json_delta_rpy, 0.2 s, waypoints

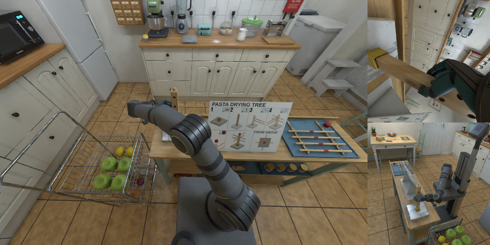R 485 223 203, -1 -86 -51, 100 1 -4, 27, tips 13 20 105, 18 59 106, 3 59 105. Base. Camera 16 162 687, 62 2 -78, 3 -100 0

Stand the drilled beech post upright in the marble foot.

{"arm": {"position": {"x": 0.0, "y": 0.0, "z": -8.0}, "grip": 0.15, "thumb": {"thumb_x": 0.7, "thumb_y": 15.8, "thumb_z": -3.9}, "index": {"index_x": -0.8, "index_y": -10.7, "index_z": -3.2}, "middle": {"middle_x": 0.1, "middle_y": -4.4, "middle_z": -2.0}}, "base": {"forward": 0.0, "left": 0.6, "turn_left": 0.0}}
